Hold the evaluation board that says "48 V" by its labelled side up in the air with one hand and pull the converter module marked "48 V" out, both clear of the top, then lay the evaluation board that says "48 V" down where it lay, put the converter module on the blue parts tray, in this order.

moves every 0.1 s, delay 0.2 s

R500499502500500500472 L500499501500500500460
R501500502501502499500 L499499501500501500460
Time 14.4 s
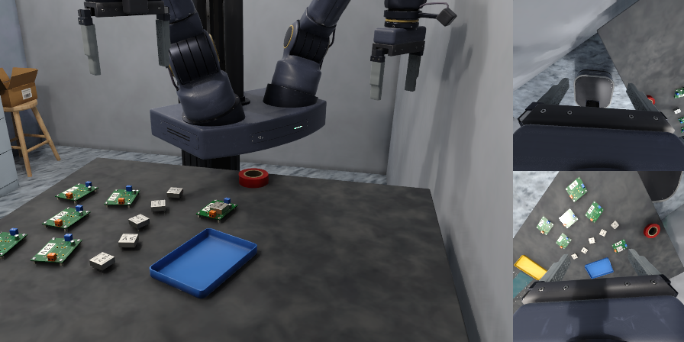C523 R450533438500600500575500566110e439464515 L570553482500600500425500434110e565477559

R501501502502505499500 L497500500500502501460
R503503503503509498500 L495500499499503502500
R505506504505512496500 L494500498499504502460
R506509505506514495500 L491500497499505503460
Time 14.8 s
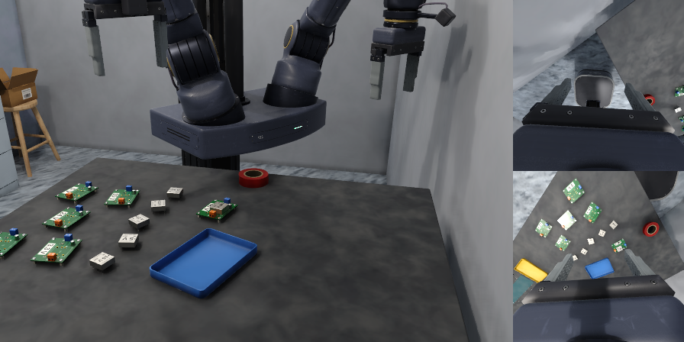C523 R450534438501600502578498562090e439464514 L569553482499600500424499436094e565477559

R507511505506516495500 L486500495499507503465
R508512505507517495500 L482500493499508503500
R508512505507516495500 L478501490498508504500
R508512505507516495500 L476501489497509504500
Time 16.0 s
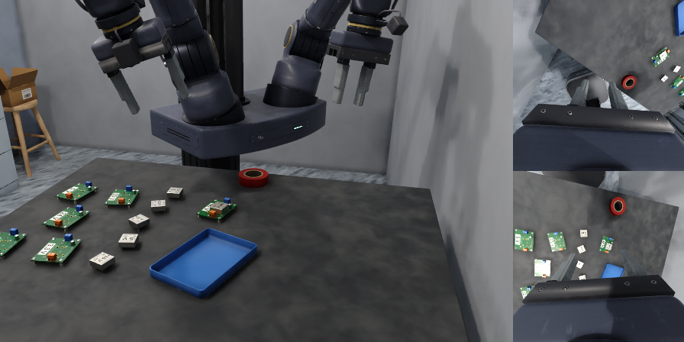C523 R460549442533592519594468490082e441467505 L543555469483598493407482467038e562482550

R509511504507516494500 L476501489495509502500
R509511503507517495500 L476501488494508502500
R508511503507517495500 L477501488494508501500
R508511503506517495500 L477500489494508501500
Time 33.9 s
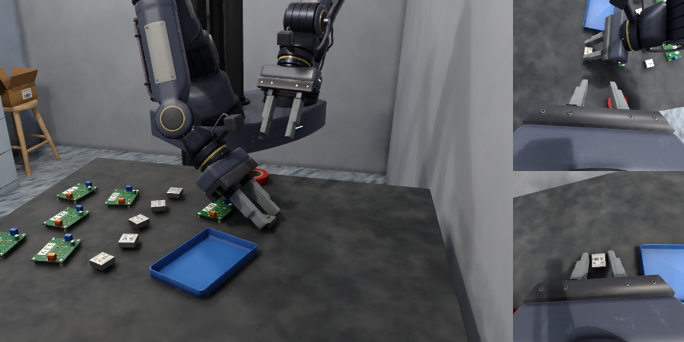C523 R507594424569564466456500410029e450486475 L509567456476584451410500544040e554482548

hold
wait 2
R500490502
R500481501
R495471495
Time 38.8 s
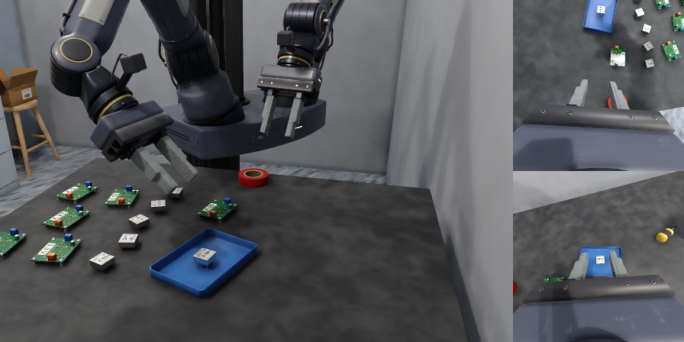C523 R475566399569564466456500410040e445481481 L509567456476584451410500544040e554482548

hold
hold
hold
hold
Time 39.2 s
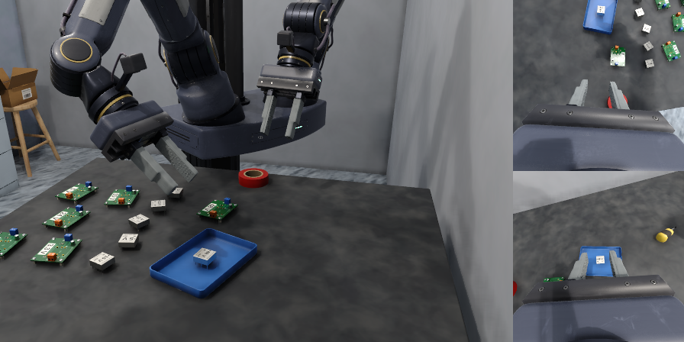C523 R475566399569564466456500410040e445481481 L509567456476584451410500544040e554482548

done
